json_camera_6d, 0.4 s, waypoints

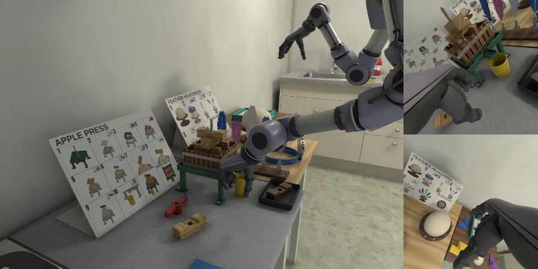R 432 -372 1429, 1 95 32, -79 -19 59, 96, tips 15 -12 123, 26 105 124, 5 106 125, -16 106 122, -40 102 103. L 107 163 897, 1 95 32, 67 23 -71, 50, tips 15 -14 124, 23 -79 126, 5 -79 125, -11 -40 66, -27 -37 60. Base. Camera 1314, -1 -95 -32
{"right": {"position": [0.432, -0.372, 1.429], "rotation": [-0.619, 0.254, -0.744, -0.786, -0.192, 0.588], "gripper": 0.096, "thumb": [0.015, -0.012, 0.123], "index": [0.026, 0.105, 0.124], "middle": [0.005, 0.106, 0.125], "ring": [-0.016, 0.106, 0.122], "little": [-0.040, 0.102, 0.103]}, "left": {"position": [0.107, 0.163, 0.897], "rotation": [0.743, -0.222, 0.631, 0.669, 0.234, -0.706], "gripper": 0.050, "thumb": [0.015, -0.014, 0.124], "index": [0.023, -0.079, 0.126], "middle": [0.005, -0.079, 0.125], "ring": [-0.011, -0.040, 0.066], "little": [-0.027, -0.037, 0.060]}, "base": [0.000, 0.000, 0.000]}

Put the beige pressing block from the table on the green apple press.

{"right": {"position": [0.432, -0.372, 1.429], "rotation": [-0.619, 0.254, -0.743, -0.786, -0.192, 0.588], "gripper": 0.096, "thumb": [0.015, -0.012, 0.123], "index": [0.026, 0.105, 0.124], "middle": [0.005, 0.106, 0.125], "ring": [-0.016, 0.106, 0.122], "little": [-0.040, 0.102, 0.103]}, "left": {"position": [-0.033, 0.217, 0.835], "rotation": [0.716, -0.223, 0.661, 0.698, 0.227, -0.679], "gripper": 0.050, "thumb": [0.015, -0.014, 0.124], "index": [0.023, -0.079, 0.126], "middle": [0.005, -0.079, 0.125], "ring": [-0.011, -0.040, 0.065], "little": [-0.027, -0.037, 0.060]}, "base": [0.000, 0.000, 0.000]}
